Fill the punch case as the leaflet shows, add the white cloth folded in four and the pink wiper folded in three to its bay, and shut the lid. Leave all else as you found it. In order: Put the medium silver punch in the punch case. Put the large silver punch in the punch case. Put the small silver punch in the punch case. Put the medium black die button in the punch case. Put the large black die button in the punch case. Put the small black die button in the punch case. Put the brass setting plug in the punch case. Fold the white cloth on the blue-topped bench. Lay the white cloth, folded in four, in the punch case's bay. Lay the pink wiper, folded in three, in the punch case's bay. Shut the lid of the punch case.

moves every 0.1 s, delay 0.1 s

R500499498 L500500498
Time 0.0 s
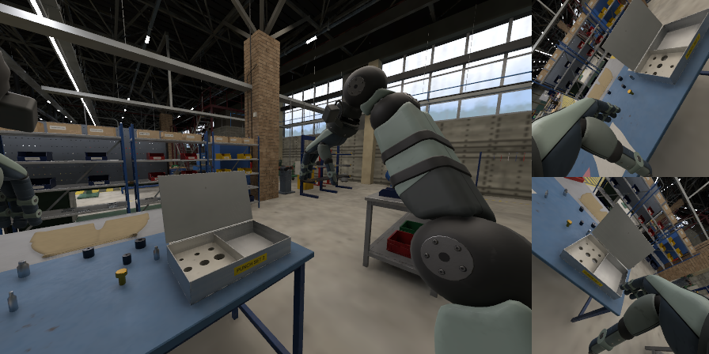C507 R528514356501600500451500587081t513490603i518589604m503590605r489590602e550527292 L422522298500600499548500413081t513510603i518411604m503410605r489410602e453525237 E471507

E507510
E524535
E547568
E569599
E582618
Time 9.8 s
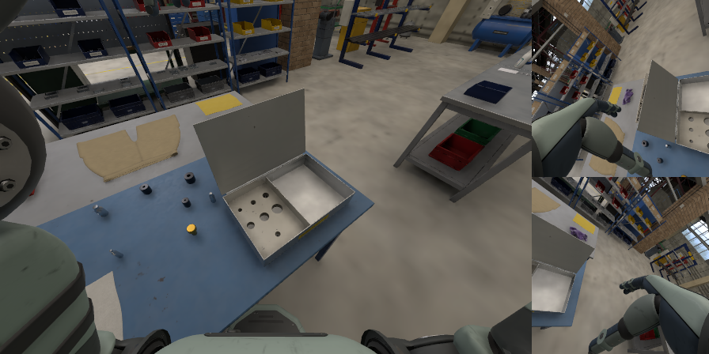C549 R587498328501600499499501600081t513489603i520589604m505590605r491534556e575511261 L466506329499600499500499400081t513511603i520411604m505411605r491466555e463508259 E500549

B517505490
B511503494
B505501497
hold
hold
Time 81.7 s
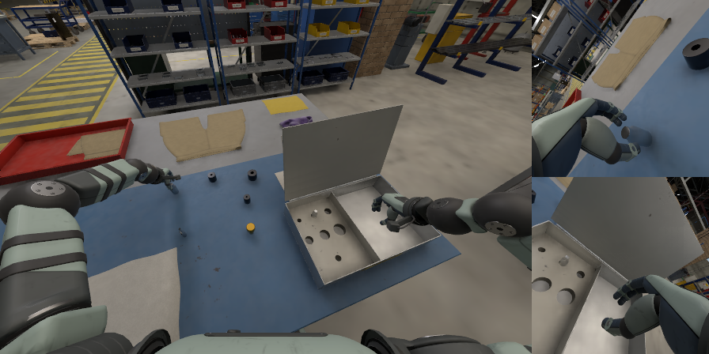C549 R585622317500600500500500600031t512517605i520561605m506561605r492534555e625575241 L394655376501600502532501405039t513486604i520435605m506435605r492467556e398569291 E500549

L500510499
hold
hold
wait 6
L500498498
hold
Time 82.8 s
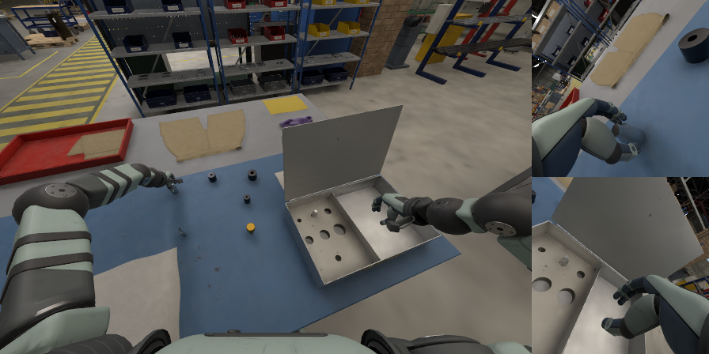C549 R585622317500600500500500600031t512517605i520561605m506561605r492534555e625575241 L394659376501600502532502405039t513486604i520435605m506435605r492467556e399572292 E500549

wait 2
Lt500496500i500503500m500503500
Lt500494500i500504500m500505500
Li500504500
Lt500496500i500504500m500505500
Lt500496500i500504500m500505500
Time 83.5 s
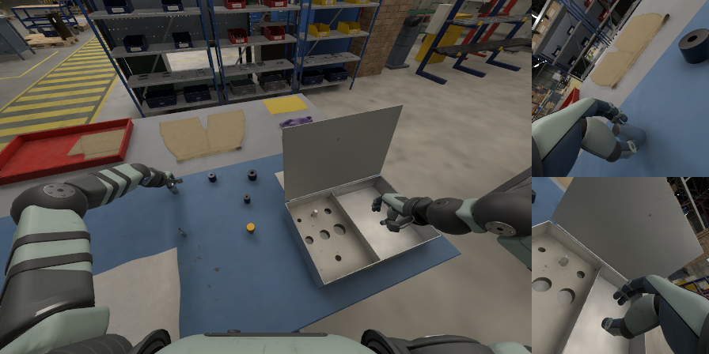C549 R585622317500600500500500600031t512517605i520561605m506561605r492534555e625575241 L394659376501600502532502405030t513482604i520439605m506439605r492467556e399572292 E500549

Li500504500m500505500
Lt500496500i500504500m500502500
Lt500502500i500504500m500499500
Li500504500
Lt500496499i499500500m499503499
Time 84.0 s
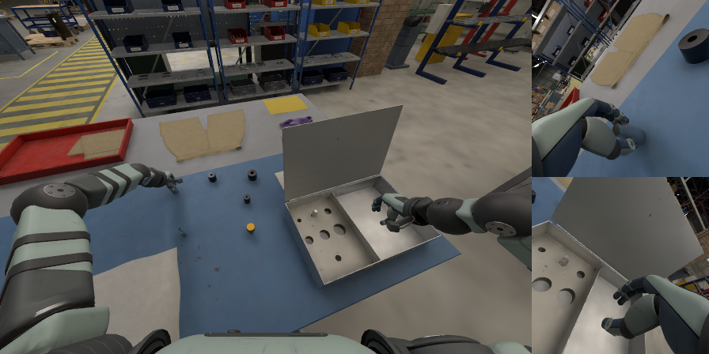C549 R585622317500600500500500600031t512517605i520561605m506561605r492534555e625575242 L394659376501600502532502405024t513479605i520444605m506442605r492467556e399572292 E500549

Lt501488497i499503499m499506498r500499498
Li499503499r500500497
L499499499t500491498
Lt500490498i499505499m500506499r500500498
Lt500488497m500507498r500500498
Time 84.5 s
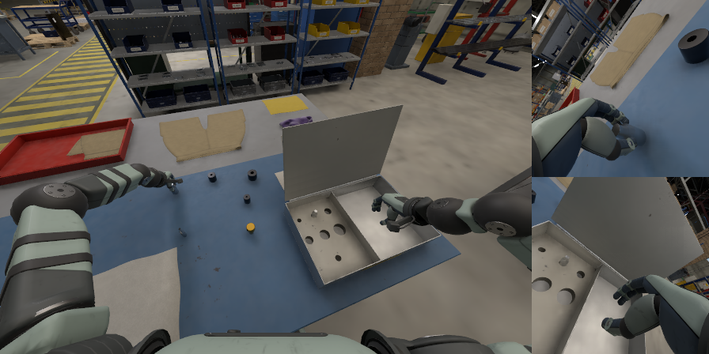C549 R585622317500600500500500600031t512517605i520561605m506561605r492534555e625575242 L394659376501600502532502405022t513478604i520445605m505443605r492466553e399572292 E500549

Lr500500498
Lt501486497i500506499r500500498
Li500506498m500507497r500500498
Lt501485496r500500498
Lm500508497r500499498
Lr500499498
